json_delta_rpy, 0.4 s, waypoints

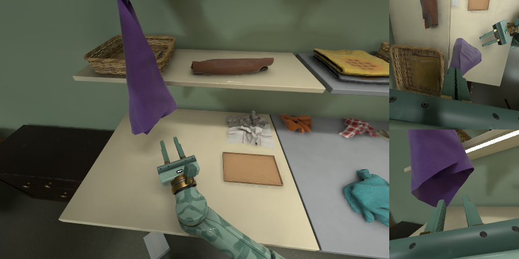R 434 119 1024, 87 45 18, 46 -89 0, 32. L 497 170 1384, 26 -9 -96, -94 18 -28, 2. Base. Head 6 46. Camera 136 8 1404, 69 7 -72, 10 -99 0

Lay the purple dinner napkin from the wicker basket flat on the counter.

{"right": {"position": {"x": 8.3, "y": 16.9, "z": 4.0}, "rotation": {"roll": 3.0, "pitch": -4.0, "yaw": -8.1}}, "left": {"position": {"x": -0.6, "y": -0.3, "z": -0.3}, "grip": 0.02}}
